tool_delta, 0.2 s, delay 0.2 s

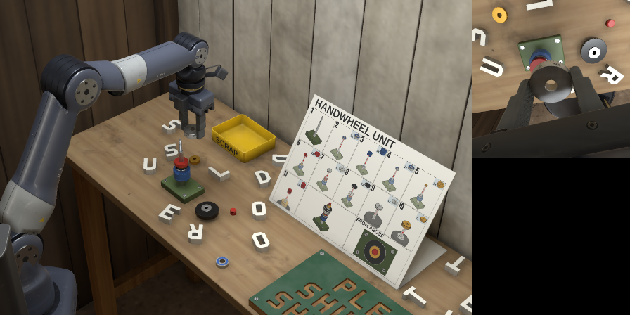R -107 1131 1567, 0 100 0, 74 0 -67, 44. Base. Camera 2153, 0 61 79, 100 0 0

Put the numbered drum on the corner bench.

R532555557500500511490 B500500500
